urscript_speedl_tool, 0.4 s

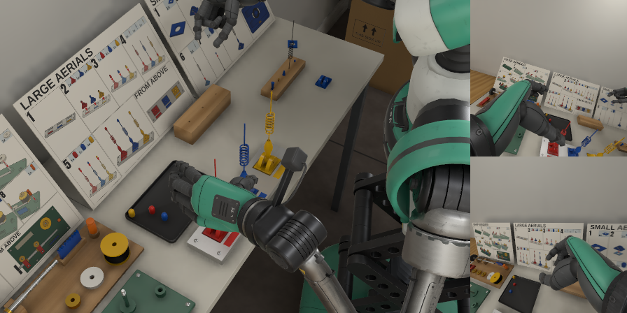R -60 762 996, -38 68 -62, -85 0 52, 18, tips 15 23 125, 16 70 126, 6 43 74, -10 41 66, -22 40 60. L -32 709 574, -5 57 82, 98 17 -6, 96, tips 15 12 123, 21 -106 124, 4 -106 125, -13 -107 122, -28 -104 102. Base. Camera 1081, 0 76 65, 100 0 0

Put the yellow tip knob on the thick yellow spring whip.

speedl(in_tool([0.013, 0.009, 0.180, 0.00, 0.00, 0.00]), a=5) # right
rq_move(232) # right
set_thumb([0.000, 0.022, -0.005]) # right
set_index([0.000, -0.016, -0.005]) # right
set_middle([0.000, 0.000, 0.000]) # right
set_ring([0.000, 0.000, 0.000]) # right
set_little([0.000, 0.000, 0.000]) # right
speedl(in_tool([0.000, 0.000, 0.000, 0.00, 0.00, 0.00]), a=5) # left
rq_move(0) # left
set_thumb([0.000, 0.000, 0.000]) # left
set_index([0.000, 0.000, 0.000]) # left
set_middle([0.000, 0.000, 0.000]) # left
set_ring([0.000, 0.000, 0.000]) # left
set_little([0.000, 0.000, 0.000]) # left
set_base([0.000, 0.000, 0.000])
